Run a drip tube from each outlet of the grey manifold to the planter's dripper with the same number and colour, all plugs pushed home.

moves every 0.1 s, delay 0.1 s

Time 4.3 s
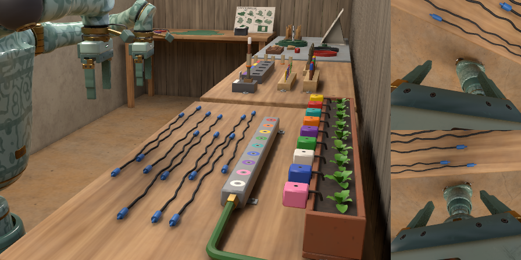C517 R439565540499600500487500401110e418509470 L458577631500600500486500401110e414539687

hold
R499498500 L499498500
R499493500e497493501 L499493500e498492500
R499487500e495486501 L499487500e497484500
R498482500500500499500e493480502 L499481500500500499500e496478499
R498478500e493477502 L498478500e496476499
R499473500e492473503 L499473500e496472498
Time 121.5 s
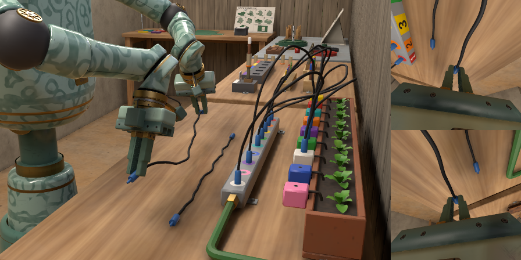C517 R471586465484592463581491442012e429519436 L505588588519590539402515514012e483524637

R523473500511514491500 L509475481486492497500
R524475500511514491500 L509477480486493497500
R526475500510514490500 L510479479486493496500
R527477501510514490500 L511481477487492496500
R527478500510514491500 L511482476487492497500
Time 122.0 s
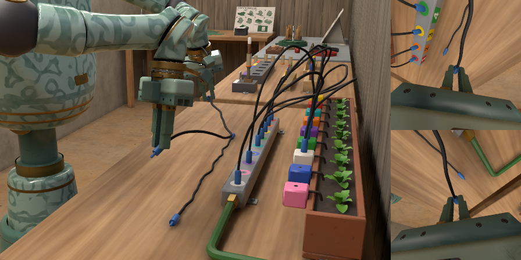C517 R485573465493599485562492422012e428514432 L510576577521596518403522496012e485520639

R529479500510514491500 L512483475486493497500
R529481500510514490500 L512485475486493496500
R530482501509514489500 L512487475486492496500
R530483500508514489500 L512489474486492496500e500507492
R531485501504514488500 L513491473486493496500e499509492
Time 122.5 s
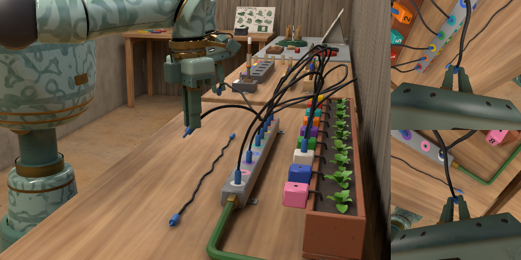C517 R500563465509600502539498408012e430512433 L516569564525597497406524476012e486520636

R532487501501514486500 L513492472486493496500e499509491
R532488501499514485500 L513494473486492496500
R533489501499514485500 L513496472486492496500
R533490501499514486500 L512499472487493496500
R534493501499514486500 L513501472487492496500
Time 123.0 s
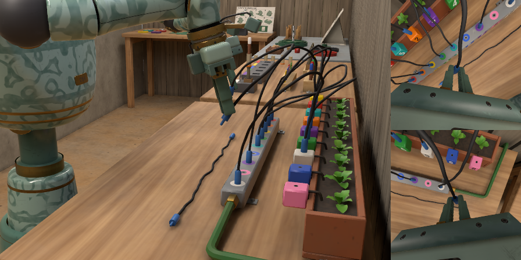C517 R518557465532595497512493401012e434512437 L523566548533592478412521458012e485525630

R534496501499514485500 L513504472486492496500
R533498502499514485500 L512507473486493496500
R533501502499514485500 L511510475486493496500
R533505501498514485500 L511514475486492496500
R532511501498514486500 L510519477486492496500
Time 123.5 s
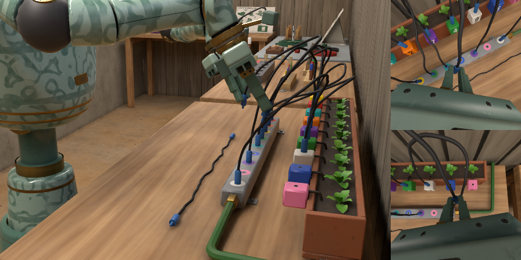C517 R536557466553584485484492402012e440516445 L530570534542582461420514442012e482533624

R529515501499514486500 L509523480487492496500
R525521502499514485500 L507526484487492495500
R520525502498513485500 L505528488487493495500
R514527501498512487500 L503528492488493496500
R508526501499510489500 L501525495490494497500
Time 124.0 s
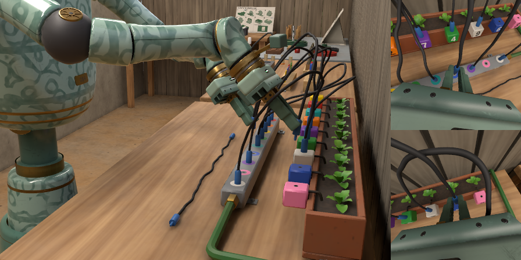C517 R548568466565569468459497409012e445523457 L534583526553568450429503429012e474544619

R503523501499506493500 L499521498494497498500
R501517501499503496500 L498516500497499499500
R499510501 L499509501
hold
hold
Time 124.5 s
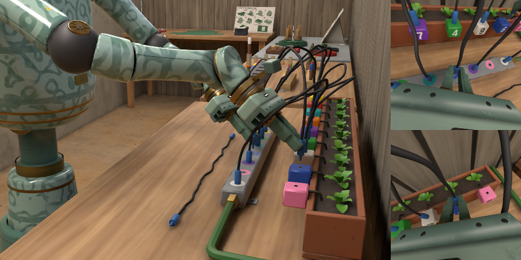C517 R549575466568564464453500412012e445527462 L534590525556564448432500427012e470547619

hold
hold
R500500500
R501500501 L500502500
R502501502 L501505499
R501503502 L501506499
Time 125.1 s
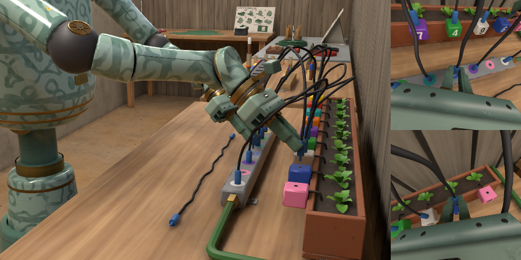C517 R550576467568564464453500412012e445527463 L534591525556564448432500427012e470548618

R500505501 L500506500
R499506500 L499507500
R499507500 L499507500
R500507500 L499506500
R500507501 L500507500
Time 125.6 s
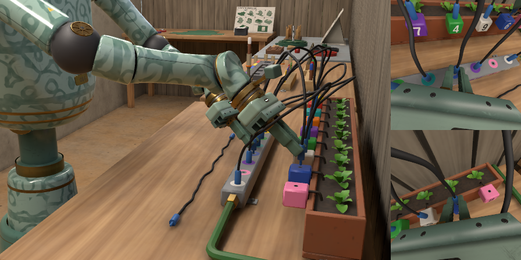C517 R550579467568564464453499412012e446528464 L534594525556564448432500427012e470548617

R500507500 L500509501
R500508500 L500510501
R500509499501500500500 L500511501
R500511499 L500514501
R500512499 L500516501
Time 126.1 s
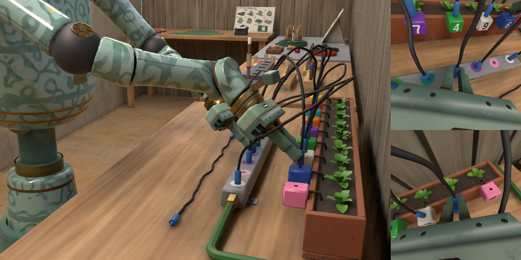C517 R550581467569563463453500412012e446529465 L534595525557563447432500427012e469549617

R500515499 L500517501
R500517499 L500517501
R500519499 L500520501
R500519499
R500521499
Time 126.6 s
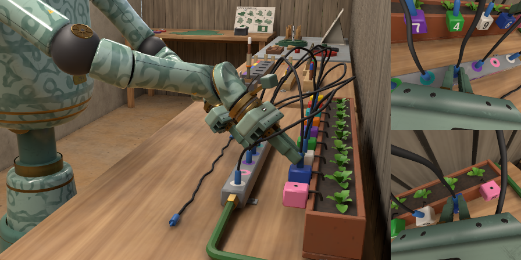C517 R550582467570561463453500412012e446529467 L534596525558561446432500427012e468550617

R500522498
R500521499 L500519501
R500514499 L500514501
R500507499 L500507500
R500502500 L500502500
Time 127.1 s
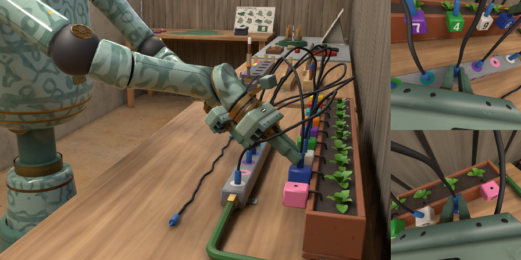C517 R550582467570561463453500412012e445530466 L534596525557562446432500427012e468550617

R500497500 L500498500
R500496500 L499497500
hold
L499497500
hold
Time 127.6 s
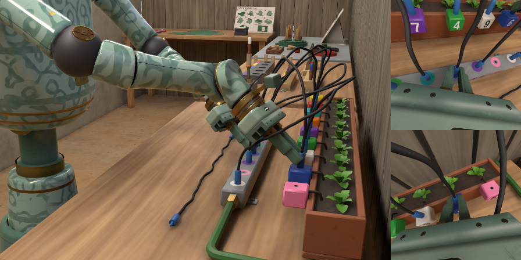C517 R550582467568564464453500412012e445529465 L534596525556565448432500427012e469549617

R499496501499500499516 L499497500500500500516
hold
R498501500500500500500 L499499501
L499503501
R499502500e501498498 L499502501
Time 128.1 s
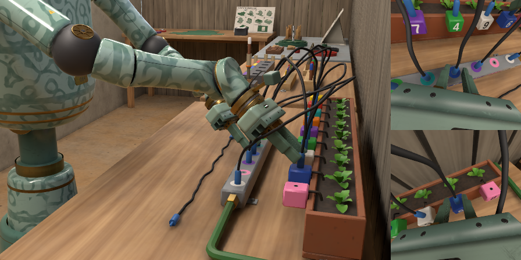C517 R550581467568564464453500412028e445529465 L534595525556565448432500427028e469549617

R498500501 L498500502
R496499501 L497499503
R491497505 L494497505
R484494509 L490494508
R474489515 L484491514
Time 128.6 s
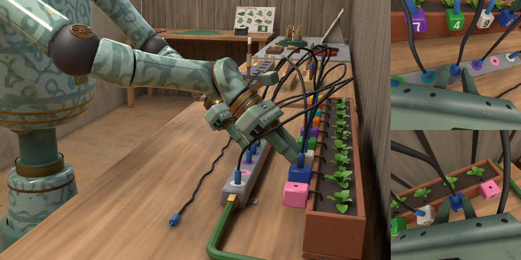C517 R547581468568564464453500412028e443530462 L533595527556565448432500427028e468549620

R464484519 L479488520e492499527
R457481523e478513481 L477487521502501500500
R456480524e479513486 L480489519505503501500
R459482522500499502500e482511491 L485491515508505502500
R464485519500497504500e486508493 L489493512510506503500
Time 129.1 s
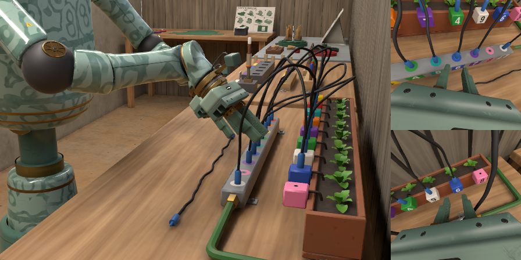C517 R530573478568564464453500412028e434536454 L523590536554567449430502428028e465548631

R471488515500494507500 L492494511512506504500
R478491511500490511500 L493495512513507504500
R482493507501488513500 L494494513512507504500
R484494506501487514500 L495495513512507504500
R483496504501486514500 L496496513512507504500
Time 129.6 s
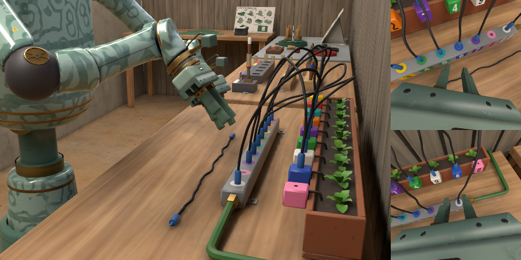C517 R515566485562575475469494405028e429536448 L518587543544580459422512439028e472541635

R483498501501486514500 L498496514512506504500
R483502498501487514500 L499496514512506504500
R484504496501486514500 L499497514513507504500
R485505494501486514500 L499498514513507504500
R487507493500487514500 L500498514512506504500
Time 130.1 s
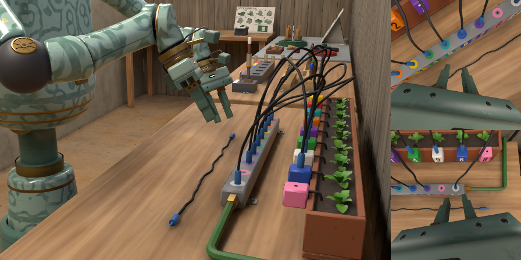C517 R506567485546588490496491400028e427531442 L518585550534590474414519453028e477535634

R487508493500487514500 L500498515512506503500
R488509492501487514500 L501498515512507503500
R489509491501486514500 L501499514512507504500
R490510491501486514497 L502500513512506504497
R491511492500487514500 L502500513512506504500
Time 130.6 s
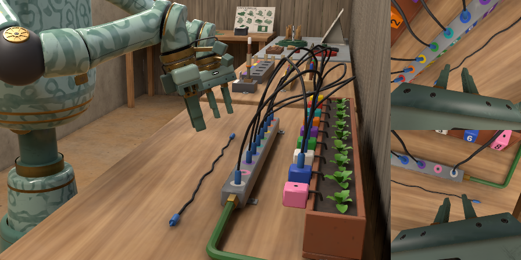C517 R500571481524597500523494403027e428527440 L518585558527596491408523469028e481531632

R492510491499487513500 L502500514512507504500
R492510491497487512500 L502501514512507503500
R492511491493486511500 L502502514513506503500
R493512492490486510500 L503502513513506503500
R494512492490487509496 L503503513512507504496
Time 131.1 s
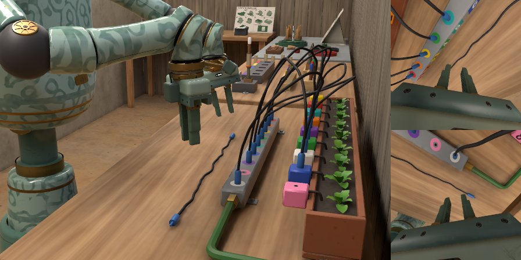C517 R496577476502600496547496412025e432525442 L520586565521597510404523485025e485528628

R495512492490487509500 L503504513512507504500
R495512492490486509500 L502504512512506504495
R495512492489486509500 L503505511512506503500
R495512493489487509500 L503506510512507503500
R496513494490487509500 L502508510512507504500
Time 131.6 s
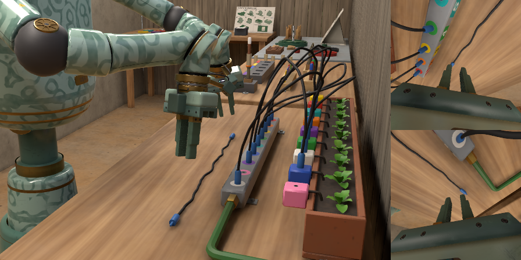C517 R493584472489597477569491428021e437526448 L522588572518594529402518502020e487527623

R497513494490487509497 L503508509512506503500
R497514494490486509500 L503509509512506503500
R498514495490486509500 L502509507512507503500
R498514496490486509500 L502510506512507504500
R499514497490486509500 L502511504512507504500
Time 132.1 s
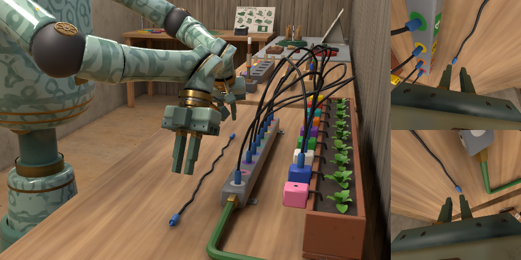C517 R492592469481588456586493449018e441528457 L523593576517587547402510517020e487529615

R499513497490487509500 L501511503511506503500
R500512498491489507500 L500511502510505502500
R500510499494492505500 L500509501508504502500
R500508500496494504500 L499507500505503501500
R500505500497496502500 L500504500503502500500
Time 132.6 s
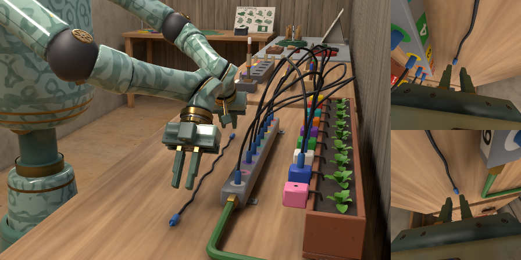C517 R492598468480578440595499467018e444532466 L524599578517578561404501527020e486532606

L500502500501501500500
hold
L499500500
hold
hold
R497503492 L502503508
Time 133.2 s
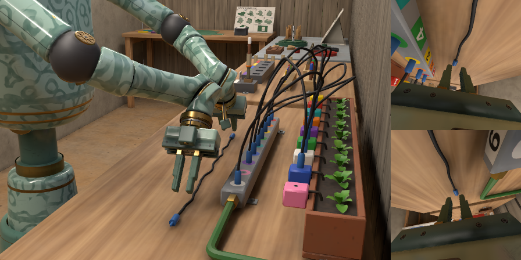C517 R492599468481576438595499470018e444532466 L524600577518577562404500528020e486532605

R494508483501500500500 L505506516
R492514478501499501500 L507512522
R493517479 L506516520
R495517485500499500500 L504516514
R497514493 L502513507500500500500
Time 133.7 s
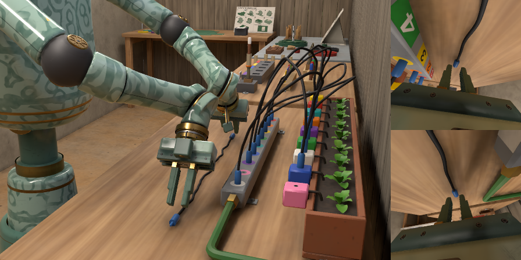C517 R489606459481577439596500471018e440534462 L527605586518577562404500528020e484534610

R499510498 L500510502
R500507500 L499507501
hold
L500501500
R499501501500500500482 L500500500500500500480
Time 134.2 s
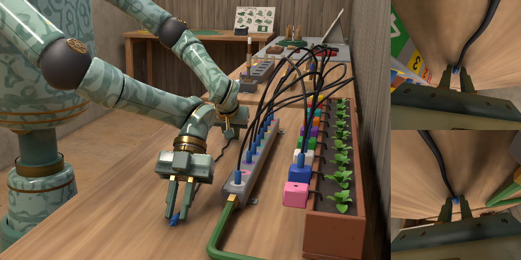C517 R489610458482577438596500471018e440535464 L527609587518577562404500528020e484535608

hold
hold
hold
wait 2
R501493499502501498500 L500491499497498500500
R502484499505502496500 L500480497494497499500
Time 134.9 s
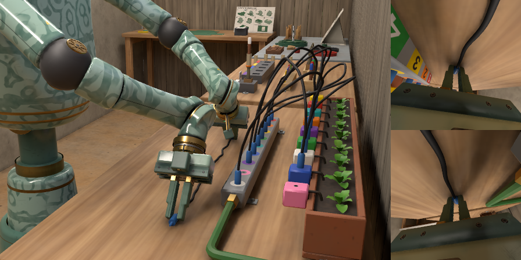C517 R488610458481577438596500471012e440535462 L527609587518577561404500528012e484534610

R503473499508505493500 L501468493490494497500
R504467499510507490500 L500461488487492496500
R506465498511508489500 L500459482485491495500
R508466497512508489500 L500462477484491495500
R511467496512508488500 L500466472484491496500
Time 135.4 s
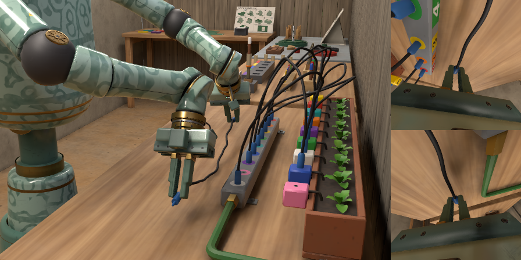C517 R491594457489588453591490461012e435528447 L527591581517588545402511515012e488526620

R513468496512508488500 L500469469484491496500
R515469496512508488500 L500471465483491495500
R516470496512508489500 L499474464483491495500
R518471496512508489500 L499478463484491495500
R520472495512508488500 L499480461484491496500
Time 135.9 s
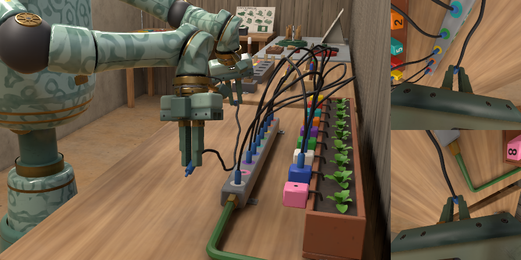C517 R499578455504597474581482445012e431521438 L527576563519596520402521493012e490522619

R521474494512508488500 L499483460484491496500
R522475494513508487500 L499484459483491495500
R524476494512508487500 L499487458483491494500
R525478493512508488500 L499490459484492495500
R526480493512508488500 L499492458484492495500
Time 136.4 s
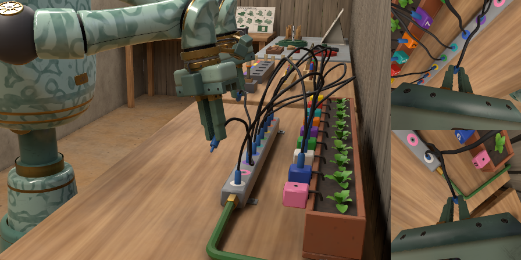C517 R511564452523597494568480429012e429518435 L526568542525597495407523471012e491523612

R528482493512508488500 L499495457483491495500
R529485493511508487500 L499498457483491495500
R531488493511508487500 L499501458483491495500
R532494492512508487500 L498505458483491494500
R532500492512508487500 L499508458483491494500
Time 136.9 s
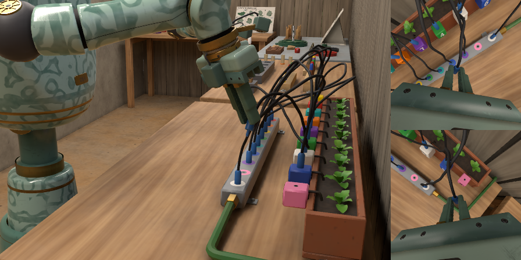C517 R526556448543590510552484416012e431518437 L526566519535589472415518450012e487529603

R530509493512508488500 L499514460484491495500
R527516494511508488500 L498520462484491495500
R521524495511508487500 L498527467484491494500
R515528497511507487500 L499531473484491494500
R509529499510506489500 L498533481486492495500
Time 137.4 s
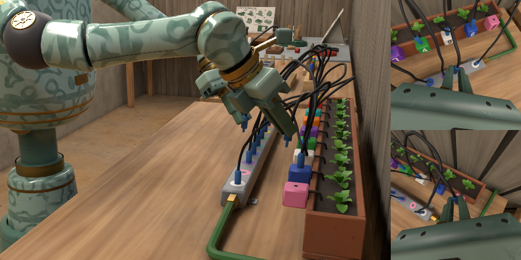C517 R540564444564574520537494407012e433525443 L525576499549575455426508433012e478539594

R505528499509506491500 L498532488488494496500
R502524500506504494500 L499527495492496497500
R500518501503502497500 L499521500496498498500
R500509501 L499512501
L499505501
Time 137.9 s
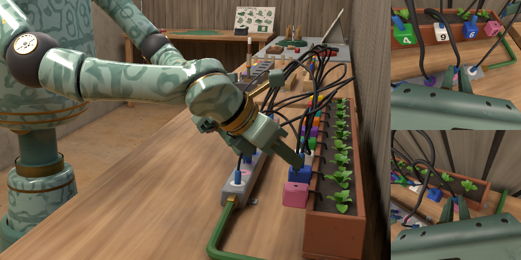C517 R543575444573564523530501405012e432531447 L525588494556565448432500427012e472545592

hold
hold
hold
hold
R499499501
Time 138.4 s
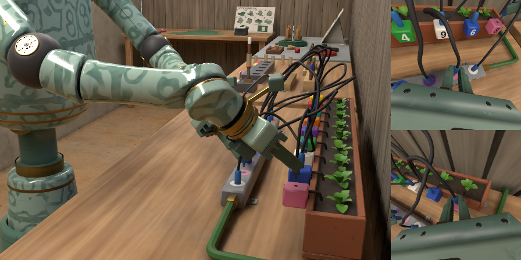C517 R543576444573564523530501404012e432531447 L525590494556565448432500427012e472545592

hold
hold
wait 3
R501500501 L500502501
R502501501 L500505501
R502502501 L499507500
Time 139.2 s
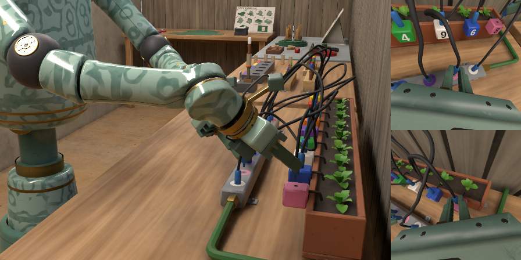C517 R543576444573564523530501405012e433531447 L525590494556565448432500427012e472546592

R501503500 L499507500
R500504500 L499506500
R499506500 L500506500
R499507501 L500506500
R500507500 L500507501
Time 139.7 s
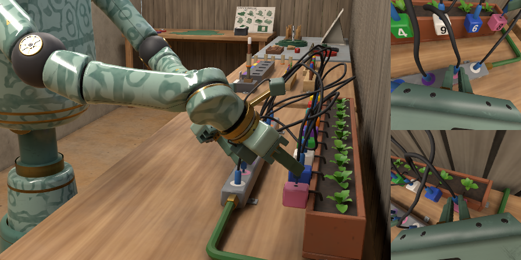C517 R543578444573564523530501405012e434531448 L525594494556565448432500427012e471546591

R500507500 L500509501500500500500
R500508500 L500511501
R500510500 L500512501
R500512500 L500514501
R500513500 L501516501
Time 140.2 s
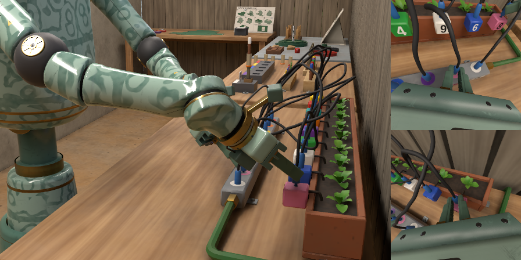C517 R543581444574563523529500404012e435531450 L524595494557562447432500427012e470547591

R500515500 L501519501
R500517499 L501521501
R500520499 L501522501e501499496
R500522499
R500521499 L501520502
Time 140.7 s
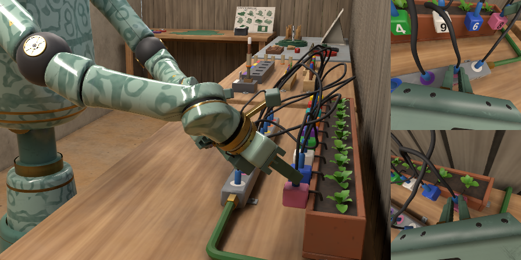C517 R543582444576561523529500404012e436531452 L524596494558561446432500427012e470547590

R500522499499500504500
R500520499 L501519501
R500514499 L501513501
R500507500 L500507501
R499502500 L500502500
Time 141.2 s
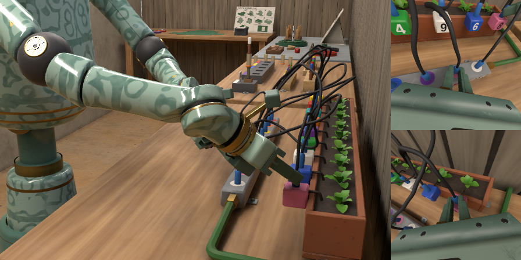C517 R543582444575562523529501404012e435532451 L525596494557562446432500427012e470547591

R499498500 L500498500
R499497500 L500497500
hold
hold
R499497500500500500516 L500498500500500499516
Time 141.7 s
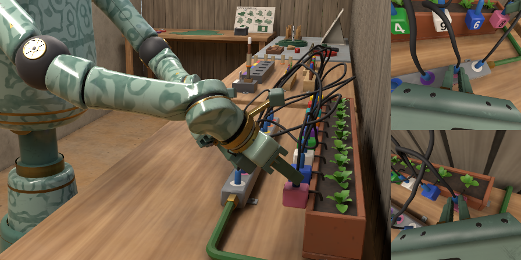C517 R543582444573564523529501404012e434532450 L525596494556565448432500427012e471546591

hold
L498500502500499500500
hold
R498501500 L499500502
R495499499 L497499503
